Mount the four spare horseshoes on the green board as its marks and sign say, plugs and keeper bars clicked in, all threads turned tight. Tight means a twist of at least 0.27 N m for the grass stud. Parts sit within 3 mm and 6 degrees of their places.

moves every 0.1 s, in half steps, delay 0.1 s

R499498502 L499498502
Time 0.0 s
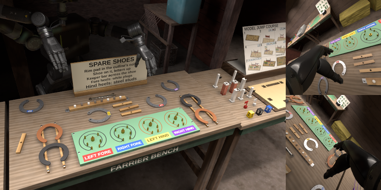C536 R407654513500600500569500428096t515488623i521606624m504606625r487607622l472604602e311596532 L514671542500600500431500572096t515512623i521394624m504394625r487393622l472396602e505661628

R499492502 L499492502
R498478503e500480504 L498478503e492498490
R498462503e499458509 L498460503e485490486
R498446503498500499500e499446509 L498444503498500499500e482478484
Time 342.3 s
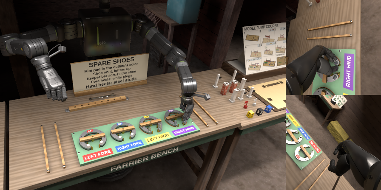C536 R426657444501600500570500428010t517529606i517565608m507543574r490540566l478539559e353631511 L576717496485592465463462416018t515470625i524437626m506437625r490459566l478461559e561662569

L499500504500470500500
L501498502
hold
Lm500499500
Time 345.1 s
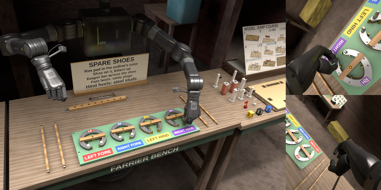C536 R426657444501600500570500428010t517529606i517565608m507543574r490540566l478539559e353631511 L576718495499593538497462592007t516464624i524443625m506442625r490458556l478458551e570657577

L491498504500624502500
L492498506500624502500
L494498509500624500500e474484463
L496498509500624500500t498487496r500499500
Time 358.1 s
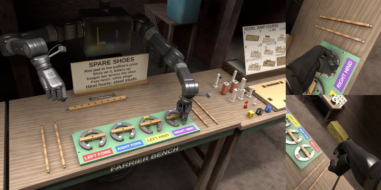C536 R426657444501600500570500428010t517529606i517565608m507543574r490540566l478539559e353631511 L576718496496593463490462408009t515466625i524441626m506442625r490460566l479461560e559662566

L501498502500508500500t501498499i500503499m500501499
L501498502500514500500t501492497i499507498m500502497r500500498l500500499
L503498503500522500500t501486495i499509497m500505496r500500497l500500497
L506498501500548500500l501500497
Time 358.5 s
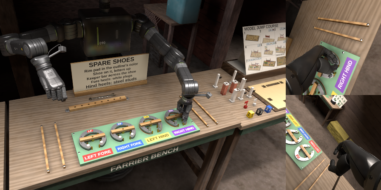C536 R426657444501600500570500428010t517529606i517565608m507543574r490540566l478539559e353631511 L576718496493593463483463409007t515465625i524442626m506443625r490460565l479461559e559662566

L508498500498584500500t501489497i499506498m500504499r500500497e522492520
L508498500498610501500r500500497l501499498e531490528
L509498498500620500500t500488496i498506498l500500498e532488530
L507498496500622500500t500489496r500500497l500500498e529490527
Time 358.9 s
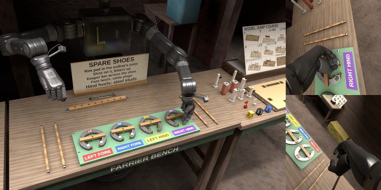C536 R426657444501600500570500428010t517529606i517565608m507543574r490540566l478539559e353630511 L576718496474593473435462434006t516465625i525443626m506444625r491460562l479460556e563660570

L505498495500624500500l500500498
L503498495498624500500r500500497l500499498
L501498494498622500500
L499498494500622500500r499499498l500499498
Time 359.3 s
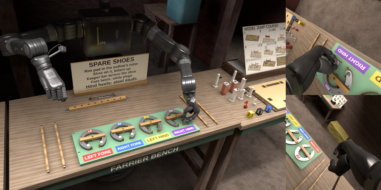C536 R426657444501600500570500428010t517529606i517565608m507543574r490540566l478539559e353631511 L577719496463593502407463505006t516465624i524442626m506444625r491460559l479460553e568659575

L497498495500622500500e512488511
L495498495500622502500t499487496m500503498
L495498497500622502500t500486496i498508498m500504498r500499499l500499499
L492498498500624500500t500485495i498508497
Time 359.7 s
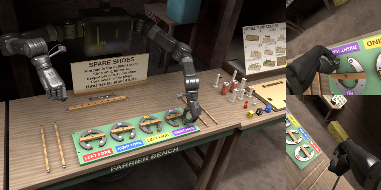C536 R426657444501600500570500428010t517529606i517565608m507543574r490540566l478539559e353630511 L577719495476592530442462572006t516465624i524442626m506444625r490459557l478459552e571657578

L490498500498624500500t499487496r500498499
L489498502498622500500t499489497i499507498m500503499
L491498504500622500500i499506498
L493498504500622500500
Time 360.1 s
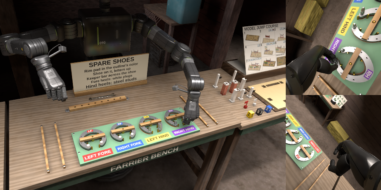C536 R426657444501600500570500428010t517529606i517565608m507543574r490540566l478539559e353630511 L576719495507593537516463591006t516464625i524442626m506444625r490458556l478458551e570657576

L492500506500624502500e476488464
L494500509500624500500
L496498509500624500500
L497498512500622500500t500489496
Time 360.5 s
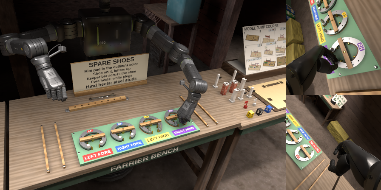C536 R426657444501600500570500428010t517529606i517565608m507543574r490540566l478539559e353630511 L576719495532593519579462548006t516464625i524443626m506444625r490458556l478458551e565655570

L499498512500624500500
L501500513500624500500
L504498511500624500500
L506498512500622498500
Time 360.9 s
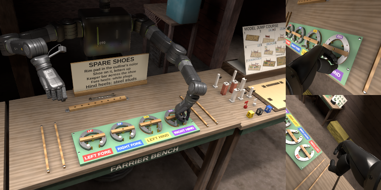C536 R426657444501600500570500428010t517529606i517565608m507543574r490540566l478539559e352630511 L576719496535593488589463472005t517464624i524442626m506444625r490458556l478458551e560654564

L506498510500622498500e499488494
L506500508500598498500e502488499
L505498505500554500500
hold
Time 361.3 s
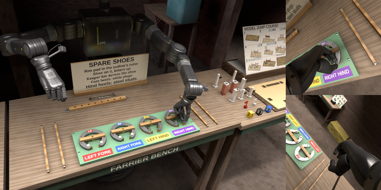C536 R426657444501600500570500428010t517529606i517565608m507543574r490540566l478539559e353631511 L576719496519593467547462420005t517464624i524442626m506444625r490458556l478458551e560652563

hold
hold
L500498502500498500500t499493498i499505499m500502499
L500498502500494500500t500498499i500502499m500501499
L500494502500486500500t500501500i500499500m500499500
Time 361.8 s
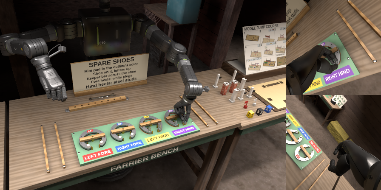C536 R426657444501600500570500428010t517529606i517565608m507543574r490540566l478539559e353630511 L576719496518593467545463419006t517464624i524442626m506444625r490458556l478458551e560652563

L500488502500474500500t500501500
L498488500500438500500t500502500i499498500m500498500
L497494497500402500500t500503500i500498500m500497500
L495498497500382500500t500504500i500495500m500494500r500501501l500501501
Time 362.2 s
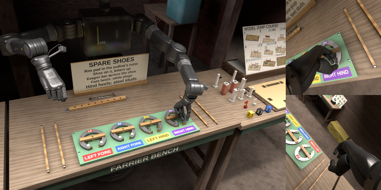C536 R426657444501600500570500428010t517529606i517565608m507543574r490540566l478539559e353630511 L576717496525593472561463430009t517465624i525440626m506442625r490458556l478458551e560652563

L497500495500378500500t499503500i500496499m500495500r500503503l500500503
L501498494498376500500i499498499r500502506l500501504e522506521
L503498495498376500500t499501500i499500500l501503504
L505498497500376500500r500500503l501502505
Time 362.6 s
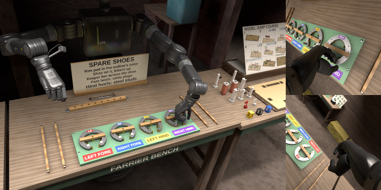C536 R426657444501600500570500428010t517529606i517565608m507543574r490540566l478539559e352630511 L576717495537593500593463499018t516469624i524436625m506437625r490460559l478459554e561653564

L505498497500376500500i500501500r500500502
L505498497500376500500r500500502l500500502
L506498499498378500500r500500502l500500502e529504535
L508498500498376500500r500500502
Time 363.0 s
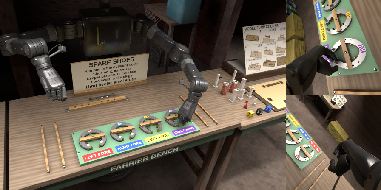C536 R426657444501600500570500428010t517529606i517565608m507543574r490540566l478539559e352630511 L576717495525592528562462569018t516470624i524437625m506437625r490460563l479461558e566656571

L510496500498374501500r500500502
L508498502500374502500
L507498504500376502500
L506498508500376500500
